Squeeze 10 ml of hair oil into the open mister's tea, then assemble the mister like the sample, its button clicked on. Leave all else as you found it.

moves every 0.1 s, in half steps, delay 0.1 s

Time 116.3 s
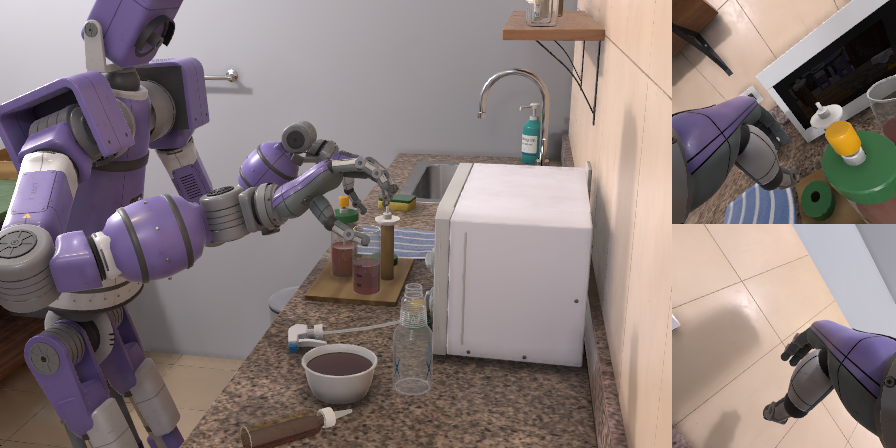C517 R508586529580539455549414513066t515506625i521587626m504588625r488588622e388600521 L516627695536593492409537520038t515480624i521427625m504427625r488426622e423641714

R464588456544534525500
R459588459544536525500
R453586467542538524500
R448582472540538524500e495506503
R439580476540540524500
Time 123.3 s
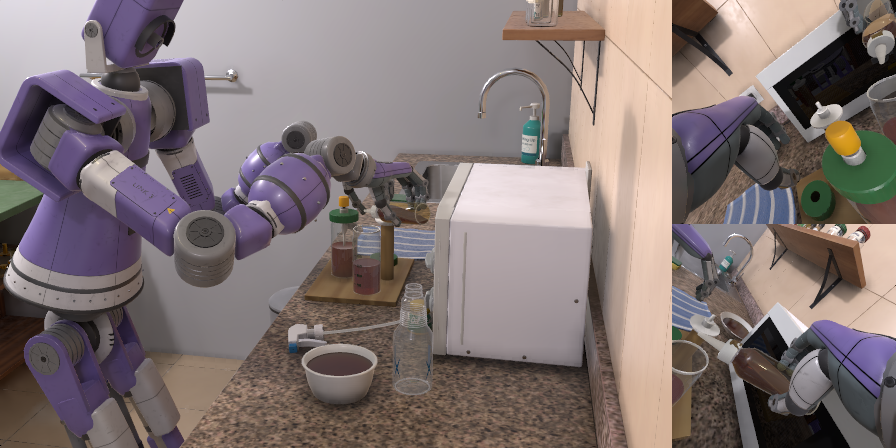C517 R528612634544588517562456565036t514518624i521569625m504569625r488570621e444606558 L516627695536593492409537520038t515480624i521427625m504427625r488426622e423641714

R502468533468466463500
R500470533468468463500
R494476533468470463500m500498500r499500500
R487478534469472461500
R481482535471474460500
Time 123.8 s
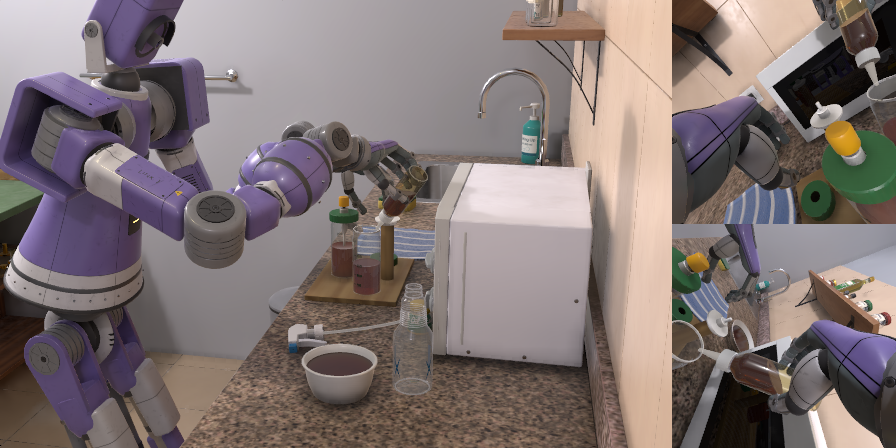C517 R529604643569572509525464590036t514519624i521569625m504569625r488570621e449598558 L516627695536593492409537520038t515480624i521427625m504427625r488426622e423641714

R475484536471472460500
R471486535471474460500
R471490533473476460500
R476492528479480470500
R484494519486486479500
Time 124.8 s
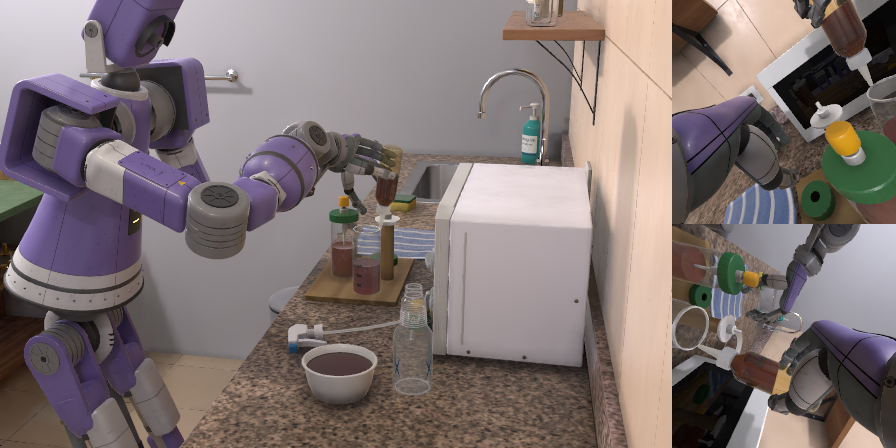C517 R521598654591539515488492599036t514519624i521570625m504569625r487570621e450594558 L516627695536593492409537520038t515480624i521427625m504427625r488426622e423641714

R498494500
R494488501
R485484501t502507499
R478488500
R472494499
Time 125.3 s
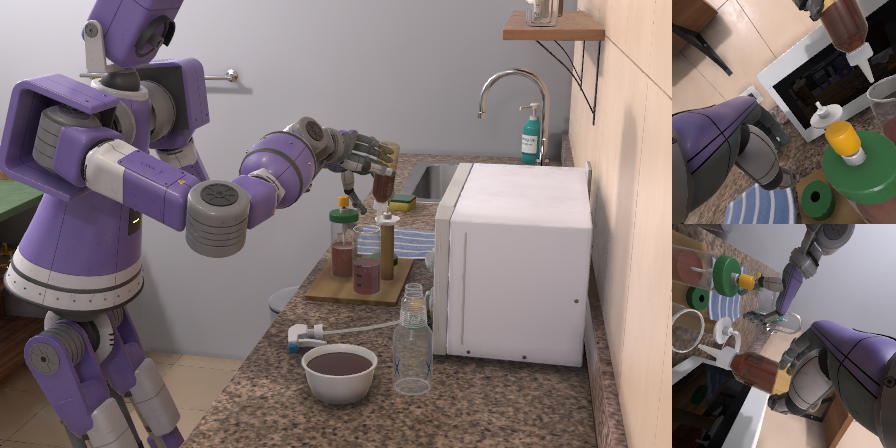C517 R519596654591539515488492599036t515519624i521570625m504569625r487570621e450594557 L516627695536593492409537520038t515480624i521427625m504427625r488426622e423641714

R472500499
R482500501
R492500500
hold
hold
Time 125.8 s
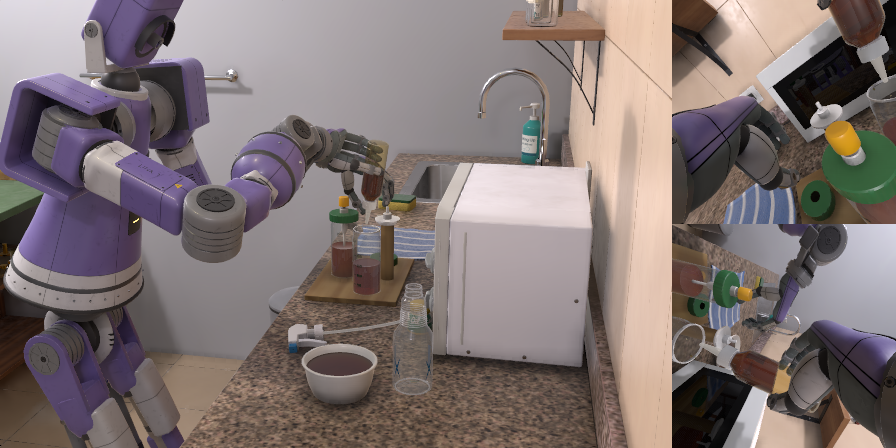C517 R514596654591539515488492599035t516519624i521570625m504569625r487570621e449595556 L516627695536593492409537520038t515480624i521427625m504427625r488426622e423641714

Rt500511499i500493499m500497499r500499500
Rt501523495i500486497m501493498r500498500
Rt502536488i499478493m501489496r501496499
Rt503540484i499475491m501488495r501495499
Rt503540484i499475491m500487495r500495499
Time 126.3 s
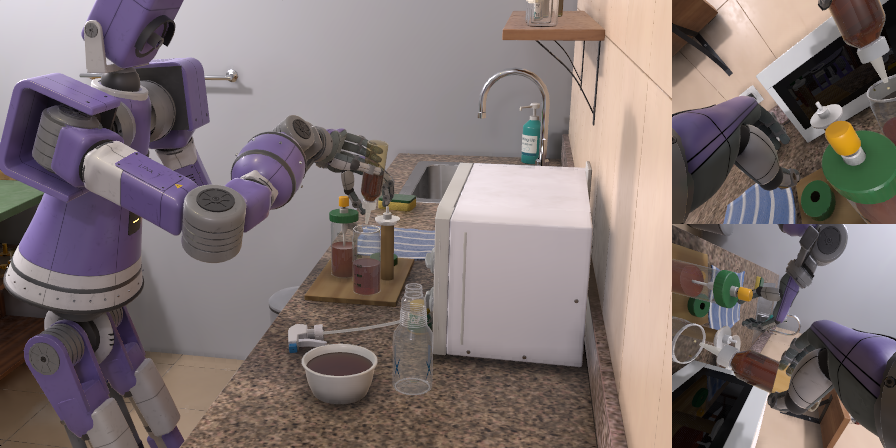C517 R514596654591539515488492599032t516522624i520569625m505568625r488568621e449595556 L516627695536593492409537520038t515480624i521427625m504427625r488426622e423641714

Rt503539485i500474491
hold
Rr501495499
hold
hold
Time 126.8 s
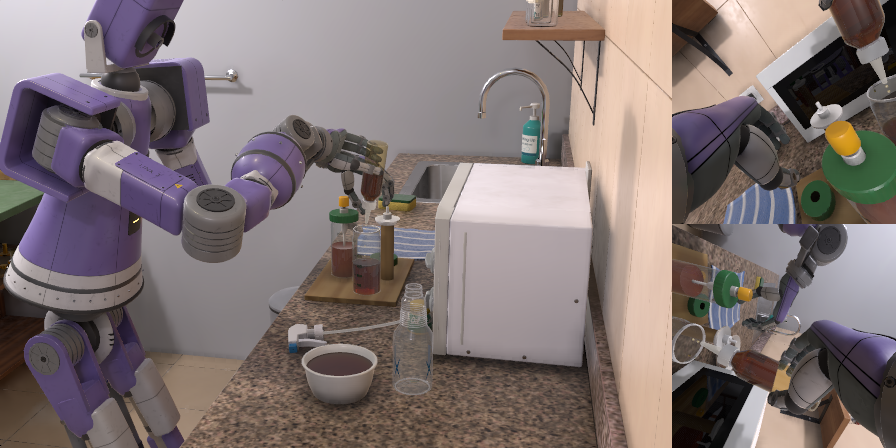C517 R514596654591539515488492599031t516522624i522569625m504568625r488567621e449595556 L516627695536593492409537520038t515480624i521427625m504427625r488426622e423641714

hold
hold
hold
hold
hold
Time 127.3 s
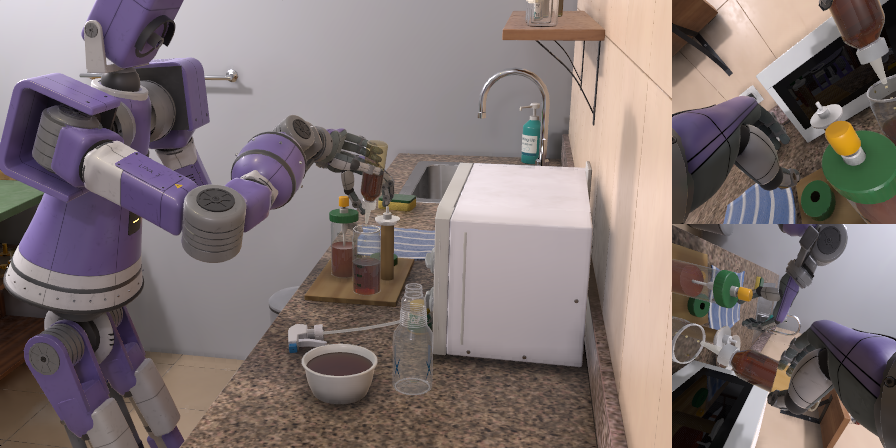C517 R514596654591539515488492599031t517522624i522569625m504568625r488567621e449595556 L516627695536593492409537520038t515480624i521427625m504427625r488426622e423641714

hold
hold
hold
Rt501539484
hold
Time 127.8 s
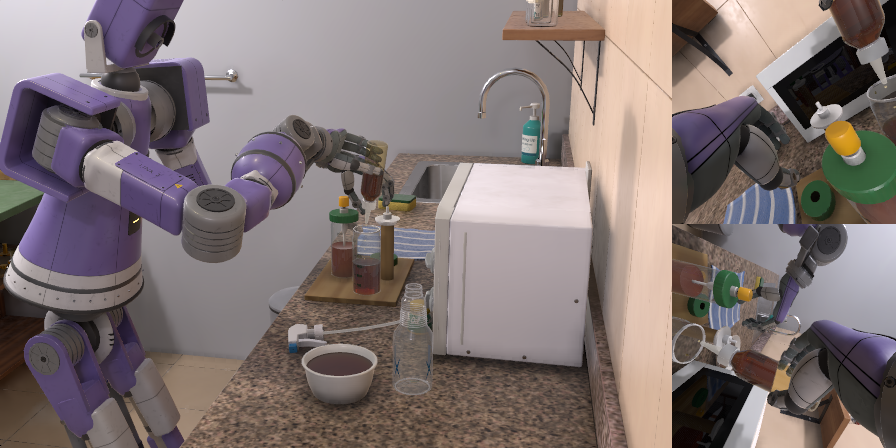C517 R514596654591539515488492599031t517522624i522569625m504568625r488567621e449595556 L516627695536593492409537520038t515480624i521427625m504427625r488426622e423641714

hold
hold
hold
hold
hold
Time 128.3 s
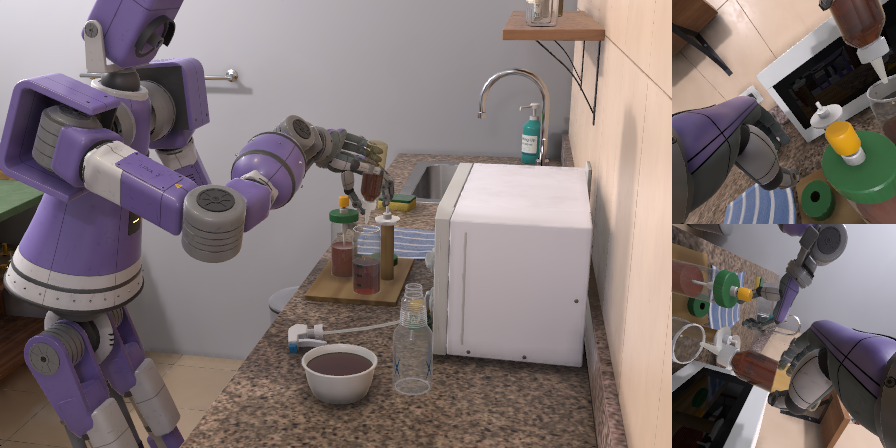C517 R514596654591539515488492599031t516522624i522568625m504568625r488567621e449595556 L516627695536593492409537520038t515480624i521427625m504427625r488426622e423641714

hold
hold
hold
hold
hold
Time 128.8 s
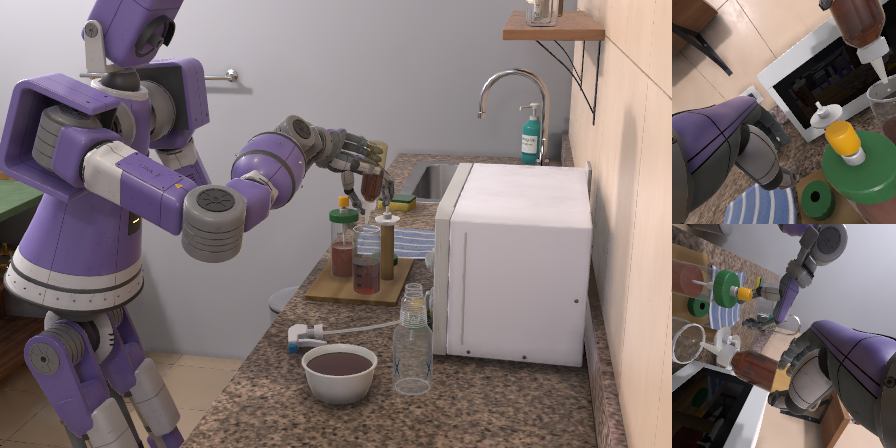C517 R514596654591539515488492599031t516522624i522568625m504568625r488567621e449595556 L516627695536593492409537520038t515480624i521427625m504427625r488426622e423641714

hold
hold
hold
hold
hold
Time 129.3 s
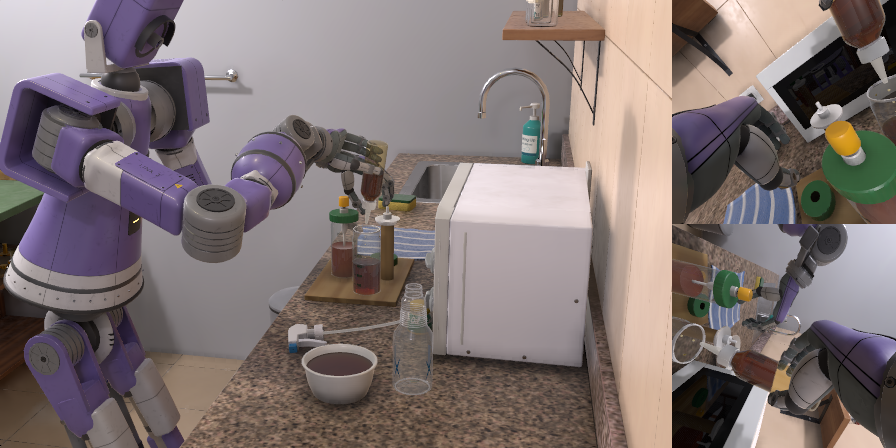C517 R514596654591539515488492599031t516522624i522568625m504568625r488567621e449595556 L516627695536593492409537520038t515480624i521427625m504427625r488426622e423641714

hold
hold
hold
hold
hold
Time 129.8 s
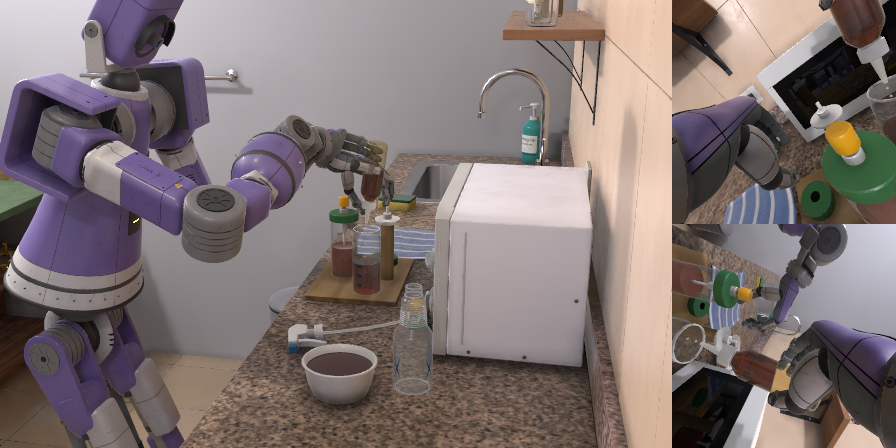C517 R514596654591539515488492599031t516522624i522568625m504568625r488567621e449595556 L516627695536593492409537520038t515480624i521427625m504427625r488426622e423641714

hold
hold
hold
hold
hold
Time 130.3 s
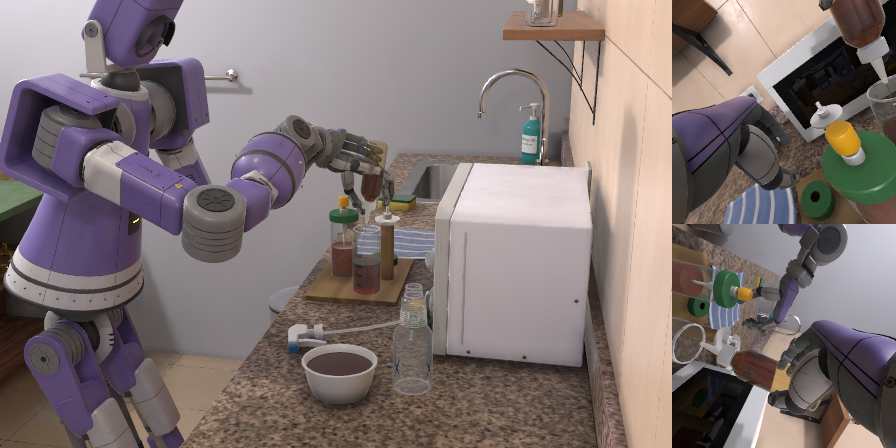C517 R514596654591539515488492599031t516522624i522568625m504568625r488567621e449595556 L516627695536593492409537520038t515480624i521427625m504427625r488426622e423641714

hold
hold
hold
hold
hold
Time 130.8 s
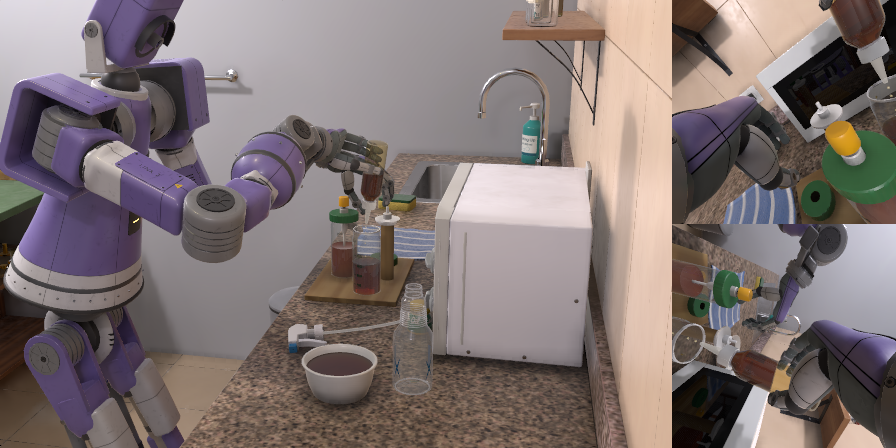C517 R514596654591539515488492599031t516522624i522568625m504568625r488567621e449595556 L516627695536593492409537520038t515480624i521427625m504427625r488426622e423641714

hold
hold
hold
hold
hold
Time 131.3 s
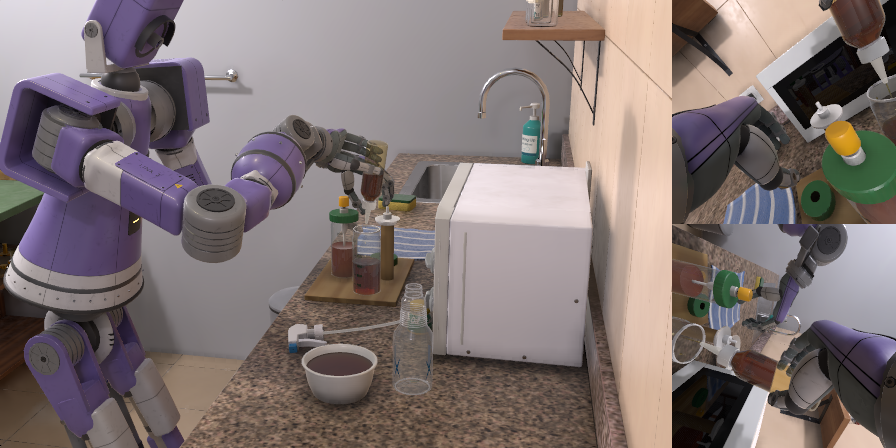C517 R514596654591539515488492599031t516522624i522568625m504568625r488567621e449595556 L516627695536593492409537520038t515480624i521427625m504427625r488426622e423641714

hold
hold
hold
hold
Rt501539485m501489497r500494498
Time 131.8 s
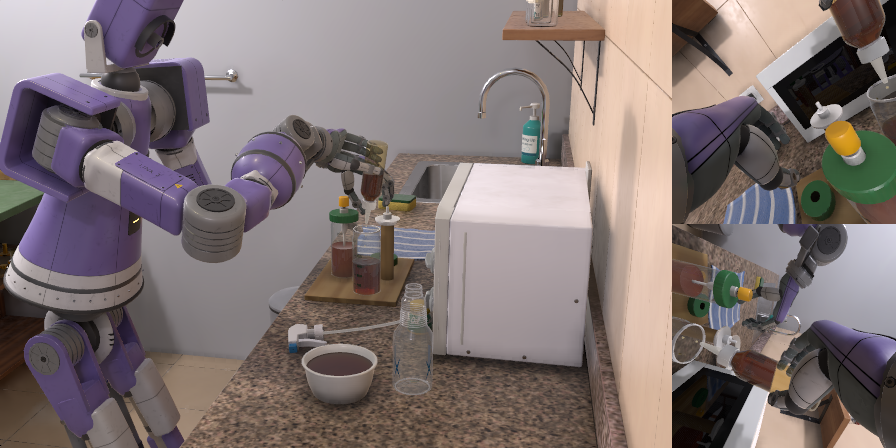C517 R514596654591539515488492599031t516522624i522568625m504568625r488567621e449595556 L516627695536593492409537520038t515480624i521427625m504427625r488426622e423641714

hold
hold
hold
hold
hold
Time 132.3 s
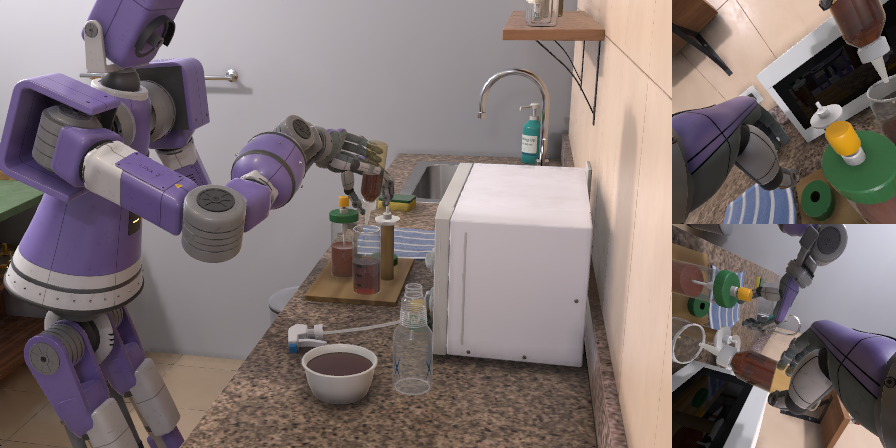C517 R514596654591539515488492599031t516522624i522568625m505568625r488567621e449595556 L516627695536593492409537520038t515480624i521427625m504427625r488426622e423641714

hold
hold
hold
hold
hold
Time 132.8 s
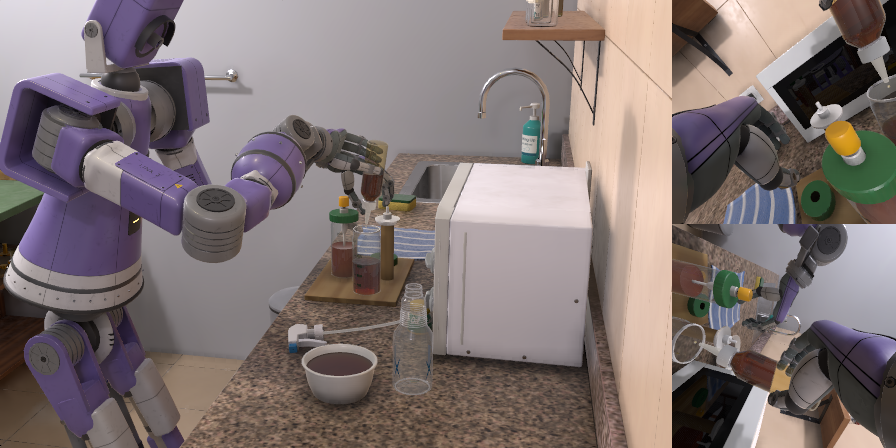C517 R514596654591539515488492599031t516522624i522568625m505568625r488567621e449595556 L516627695536593492409537520038t515480624i521427625m504427625r488426622e423641714

hold
hold
hold
hold
hold
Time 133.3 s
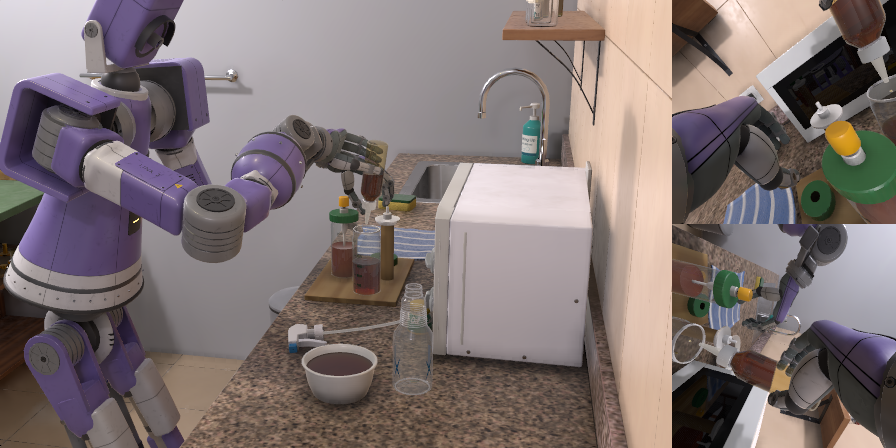C517 R514596654591539515488492599031t516522624i522568625m505568625r488567621e449595556 L516627695536593492409537520038t515480624i521427625m504427625r488426622e423641714

hold
hold
hold
hold
hold
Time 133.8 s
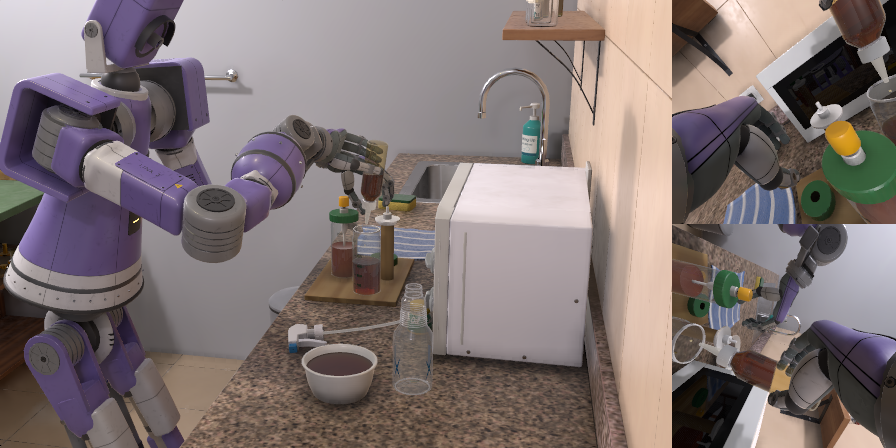C517 R514596654591539515488492599031t516522624i522568625m505568625r488567621e449595556 L516627695536593492409537520038t515480624i521427625m504427625r488426622e423641714

hold
hold
hold
hold
hold
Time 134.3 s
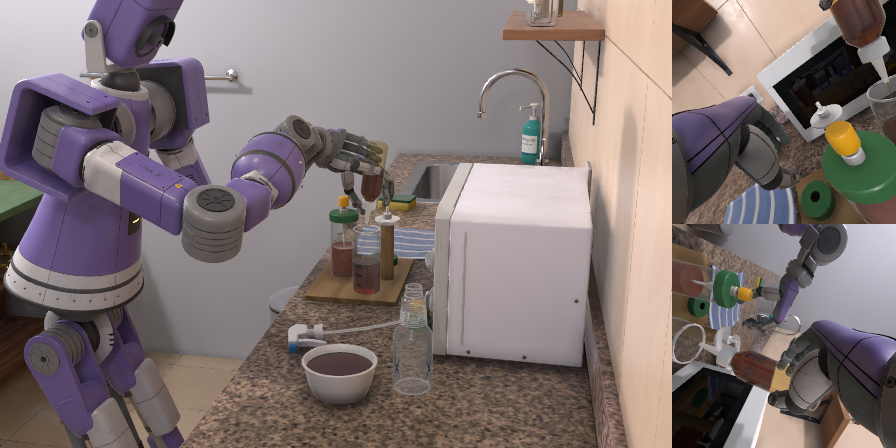C517 R514596654591539515488492599031t516522624i522568625m505568625r488567621e449595556 L516627695536593492409537520038t515480624i521427625m504427625r488426622e423641714

hold
hold
hold
hold
hold
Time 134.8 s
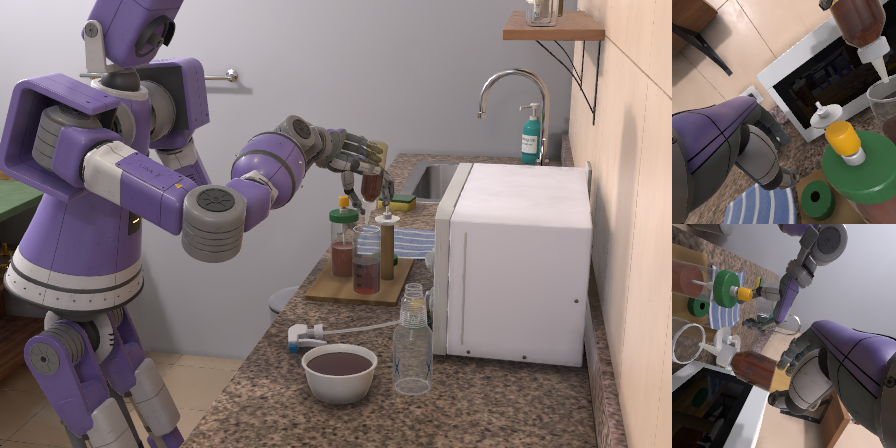C517 R514596654591539515488492599031t516522624i522568625m505568625r488567621e449595556 L516627695536593492409537520038t515480624i521427625m504427625r488426622e423641714

hold
hold
hold
hold
hold
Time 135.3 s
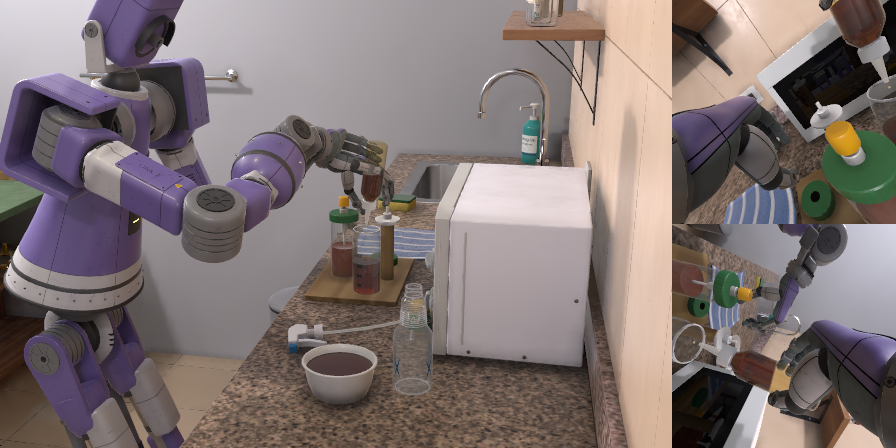C517 R514596654591539515488492599031t516522624i522568625m505568625r488567621e449595556 L516627695536593492409537520038t515480624i521427625m504427625r488426622e423641714

hold
Rt501532489i498479493m500491497r500495499
Rt500524494i498484496m500493498r500496499
Rt500518496i499487497m500495499r500497499
Rt499515497i500489497m500496499
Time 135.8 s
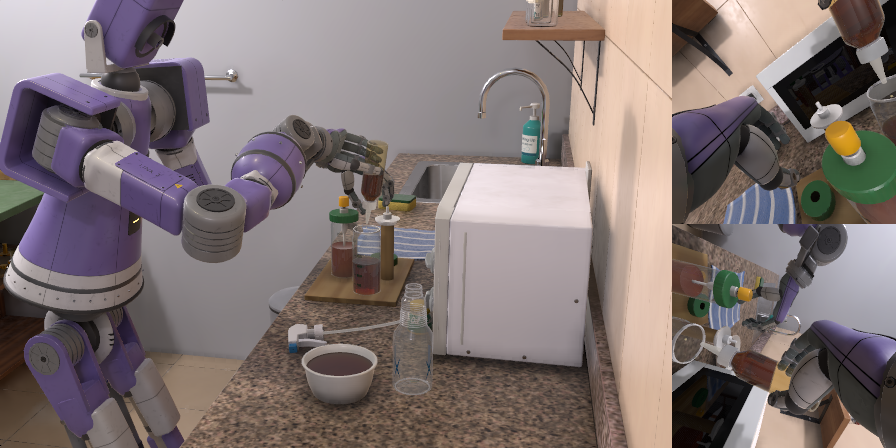C517 R514596654591539515488492599032t516521624i520569626m505568625r487567621e449595556 L516627695536593492409537520038t515480624i521427625m504427625r488426622e423641714

Rt499513498i500491498m500497499r500498499
Rt499512498i499492498m500498499r500499500
Rt499511498i500493498
Rt499510498i500494498r501500500
Ri500494499m500498500
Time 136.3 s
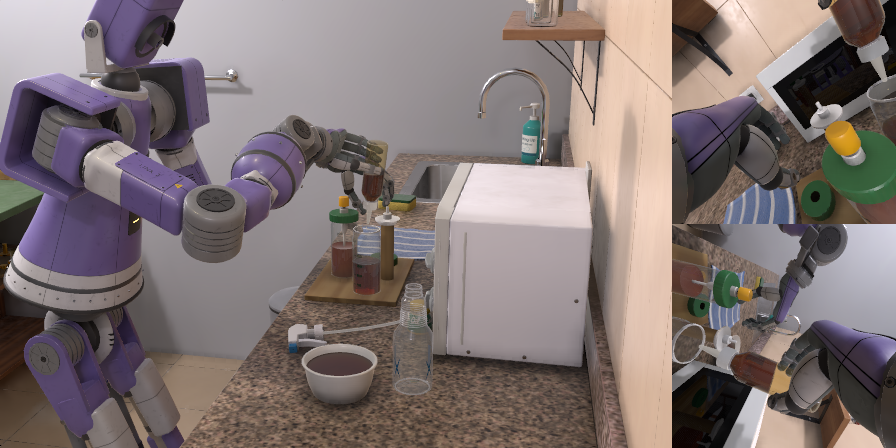C517 R514596654591539515488492599034t515519625i521568625m505568625r487568621e449595556 L516627695536593492409537520038t515480624i521427625m504427625r488426622e423641714

Rt500509499i500495499m500499500r500499500
Rt501513498i500493499m500498499
Rt502525494i500486496m500493498r500497499
Rt504538487i499478493m500489496r500495498
Rt504542484i499475491m500488496r500494498
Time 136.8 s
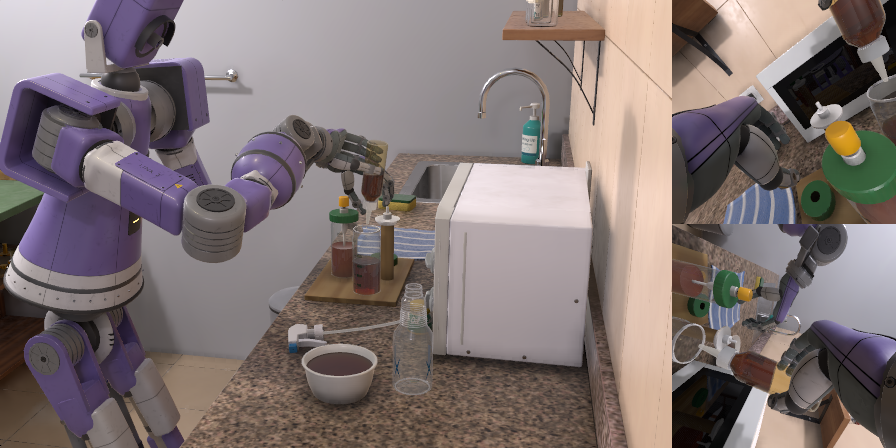C517 R514596654591539515488492599033t515520624i521568626m505568625r488568621e449595556 L516627695536593492409537520038t515480624i521427625m504427625r488426622e423641714

Ri499474491m500488496
Rr501496499
Rr501496499
hold
hold
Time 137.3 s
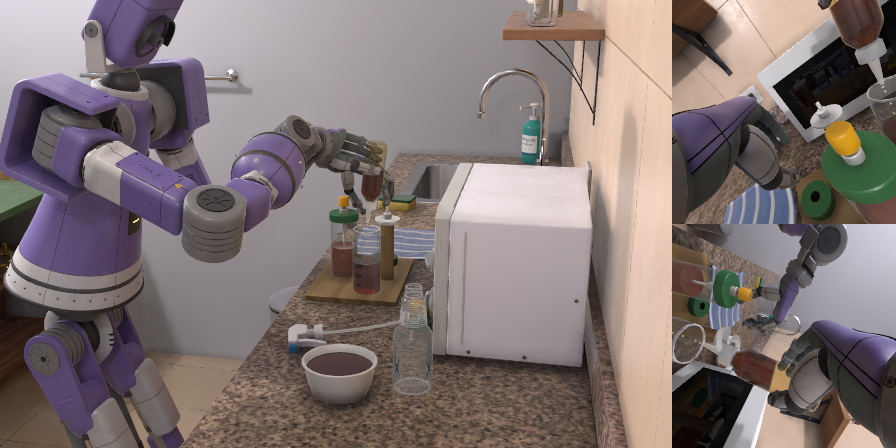C517 R514596654591539515488492599031t516522624i520568626m504567625r488567621e449595556 L516627695536593492409537520038t515480624i521427625m504427625r488426622e423641714

hold
hold
hold
hold
hold
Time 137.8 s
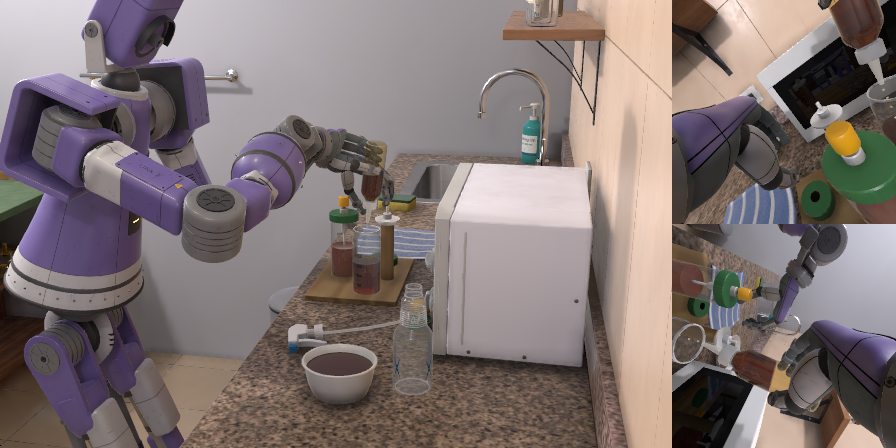C517 R514596654591539515488492599031t516522624i520568626m504567625r488567621e449595556 L516627695536593492409537520038t515480624i521427625m504427625r488426622e423641714

hold
hold
hold
hold
Rt501540484i500474490
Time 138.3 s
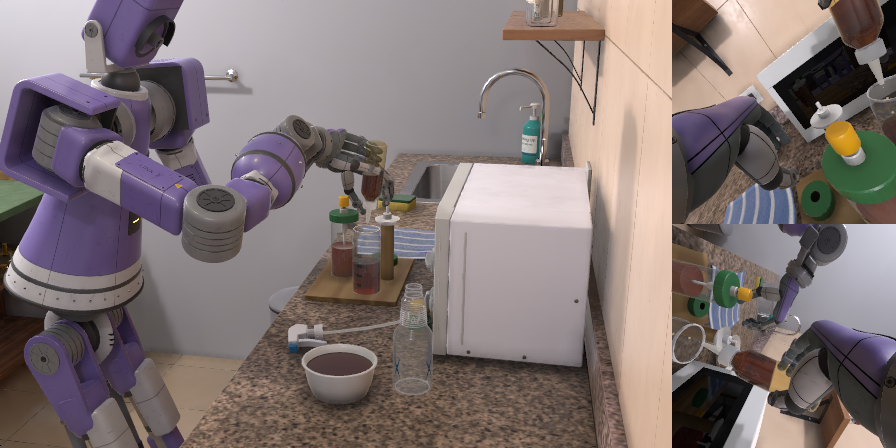C517 R514596654591539515488492599031t516522624i520568626m504567625r488567621e449595556 L516627695536593492409537520038t515480624i521427625m504427625r488426622e423641714

hold
hold
hold
hold
hold
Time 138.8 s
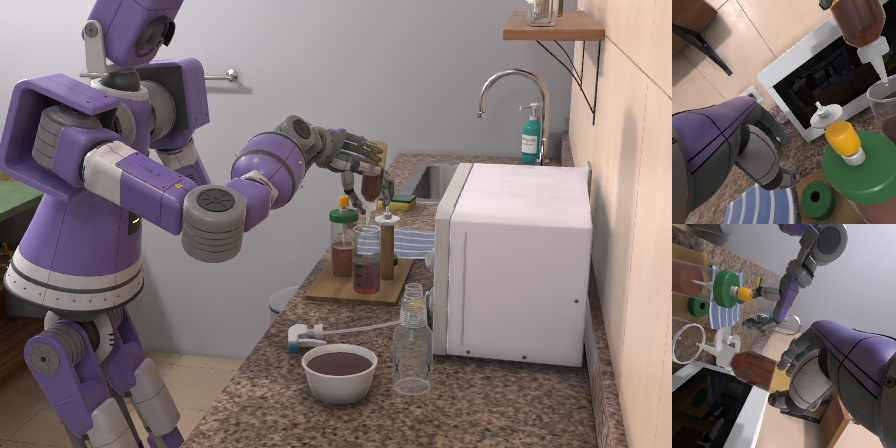C517 R514596654591539515488492599031t515522624i521568625m505567625r488567621e449595556 L516627695536593492409537520038t515480624i521427625m504427625r488426622e423641714

hold
hold
hold
hold
hold
